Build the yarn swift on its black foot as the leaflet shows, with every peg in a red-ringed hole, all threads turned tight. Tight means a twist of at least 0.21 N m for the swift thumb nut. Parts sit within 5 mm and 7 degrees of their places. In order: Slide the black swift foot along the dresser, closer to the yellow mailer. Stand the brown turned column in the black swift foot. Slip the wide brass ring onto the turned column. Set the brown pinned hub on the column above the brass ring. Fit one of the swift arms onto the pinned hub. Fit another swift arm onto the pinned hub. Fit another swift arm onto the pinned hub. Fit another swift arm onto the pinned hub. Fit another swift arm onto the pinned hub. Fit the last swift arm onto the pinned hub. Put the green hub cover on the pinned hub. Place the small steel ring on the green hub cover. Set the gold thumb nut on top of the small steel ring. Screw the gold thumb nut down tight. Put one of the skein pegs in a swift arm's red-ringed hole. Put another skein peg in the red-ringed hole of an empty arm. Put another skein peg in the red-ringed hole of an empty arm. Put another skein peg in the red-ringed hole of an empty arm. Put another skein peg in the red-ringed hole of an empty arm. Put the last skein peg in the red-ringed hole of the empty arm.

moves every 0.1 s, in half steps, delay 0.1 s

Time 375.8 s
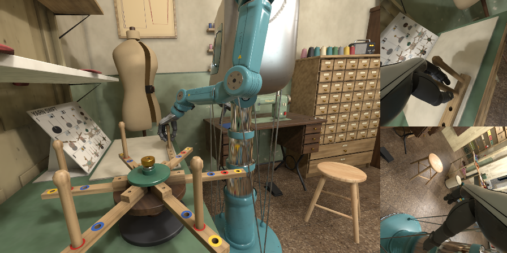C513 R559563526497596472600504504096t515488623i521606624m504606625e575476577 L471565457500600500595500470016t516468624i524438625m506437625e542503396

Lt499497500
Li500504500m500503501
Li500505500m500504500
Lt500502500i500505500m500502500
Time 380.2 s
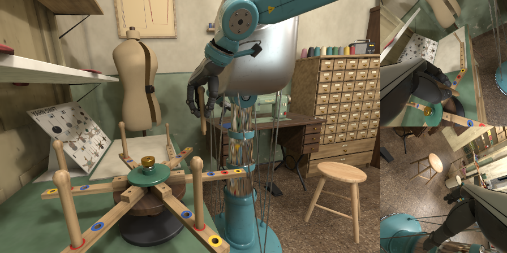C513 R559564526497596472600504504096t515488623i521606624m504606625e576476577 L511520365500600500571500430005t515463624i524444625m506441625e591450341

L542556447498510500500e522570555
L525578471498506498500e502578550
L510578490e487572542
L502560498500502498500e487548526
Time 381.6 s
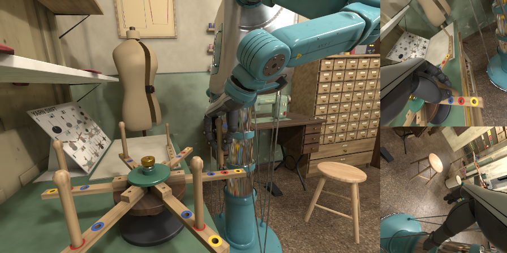C513 R559563526497596472600504504096t515488623i521606624m504606625e576476577 L518539356500600500567500425005t515463624i524444625m506441625e596471357

L508502490502500506500
L510502486502500508500
L510502486502500508500
L508502490502500506500
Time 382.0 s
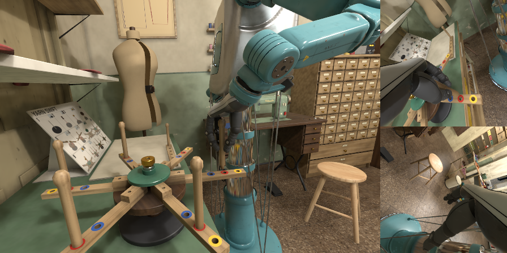C513 R559563526497596472600504504096t515488623i521606624m504606625e575476577 L520540354496600501567503425005t515463624i524444625m506441625e597471358

L504502494
hold
hold
hold
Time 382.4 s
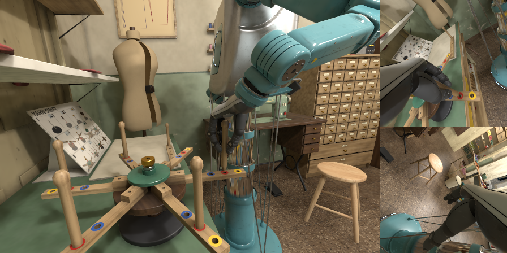C513 R559563526497596472600504504096t515488623i521606624m504606625e576476577 L521540352493600502566506426005t515463624i524444625m506441625e598471359

hold
L500504500
L500506500
L500508502
L500510502
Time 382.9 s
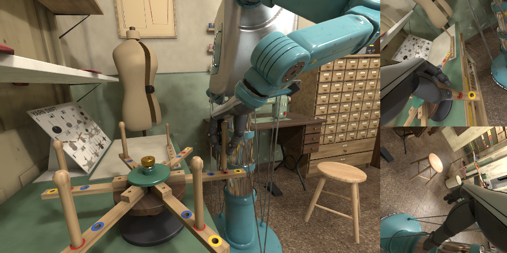C513 R559563526497596472600504504096t515488623i521606624m504606625e576476577 L520541352494600502566506426005t515463624i524444625m506441625e598472359

L500512500
L500512500
L500498500
hold
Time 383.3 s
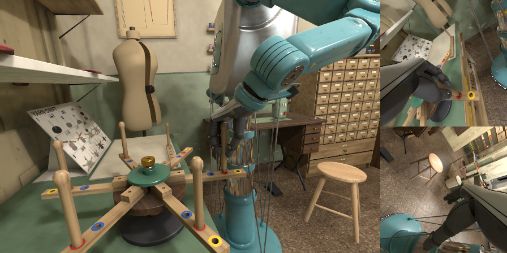C513 R559564526497596472600504504096t515488623i521606624m504606625e576476577 L520542352493600502566506426005t515463624i524445625m506441625e597472359

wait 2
L500500500
hold
L500498500
L500492500
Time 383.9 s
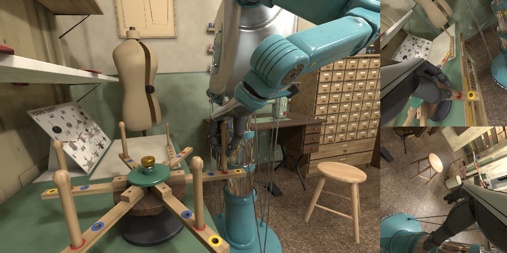C513 R559563526497596472600504504096t515488623i521606624m504606625e576476577 L520542352494600502566506426005t515463624i524445625m506441625e597472359

L500488504
L499490516500500502500
L499496522
L499498522
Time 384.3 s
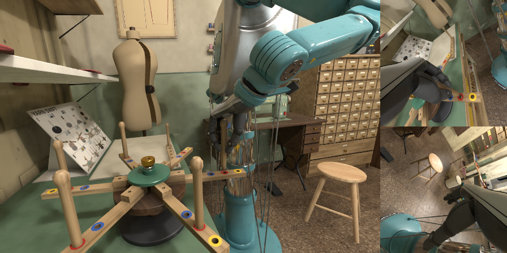C513 R559563526497596472600504504096t515488623i521606624m504606625e576476577 L520540354493600502566506426005t515463624i524445625m506441625e598471359

L499500516
hold
hold
hold
